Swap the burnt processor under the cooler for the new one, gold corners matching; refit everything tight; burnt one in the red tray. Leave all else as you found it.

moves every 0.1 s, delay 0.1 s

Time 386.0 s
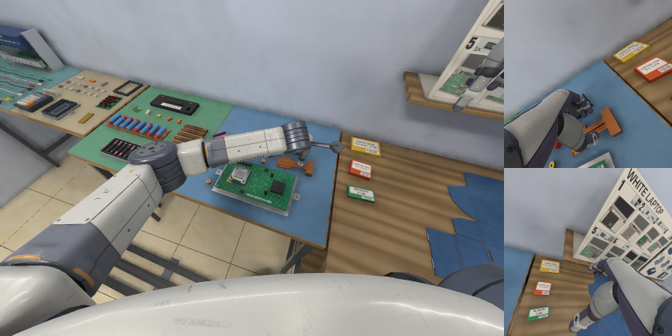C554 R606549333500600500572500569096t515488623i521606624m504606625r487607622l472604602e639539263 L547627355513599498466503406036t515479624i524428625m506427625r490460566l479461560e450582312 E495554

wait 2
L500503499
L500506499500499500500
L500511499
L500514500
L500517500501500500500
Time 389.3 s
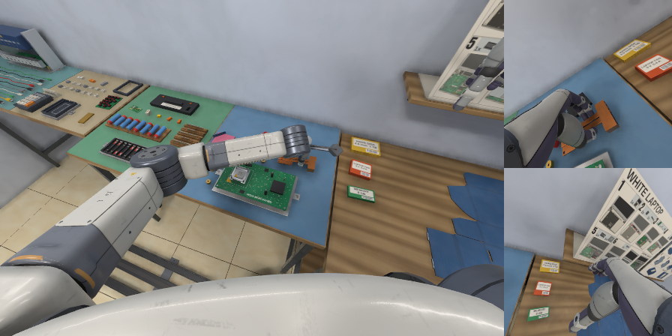C554 R606549333500600500572500569096t515488623i521606624m504606625r487607622l472604602e639539263 L547629355514599499467504406019t515470624i523436625m506436625r490459558l479460553e450584311 E495554

hold
hold
L494495497t501487496r500499499l500499500e494496502
L486489493500500501500e485493503
L472481488501501502500e471491504
L461477482501501503500e461491503
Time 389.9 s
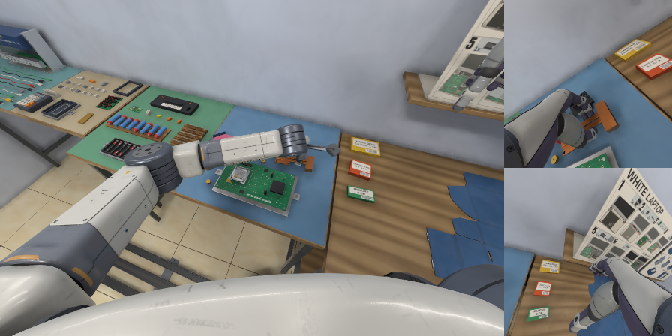C554 R606549333500600500573500569096t515488623i521606624m504606625r487607622l472604602e639539263 L543627353513599500467504406019t515470624i523436625m506436625r490458556l478458551e448583311 E495554

L450477478501501503500e452491500
L446481475501501503500e448491496
L443489474501501504500e446494491
L445496474501501504500e449497487
L451504478501501504500e455499485
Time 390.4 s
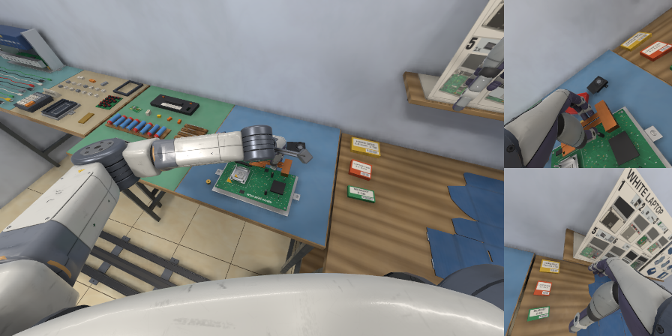C554 R606549333500600500572500569096t515488623i521606624m504606625r487607622l472604602e640539263 L519618342508600502465505407019t515470624i523436625m506436625r490458556l478458551e425579310 E495554

L462509482e464501485
L477512489
L489510495
L497506499
L500502500500500501500
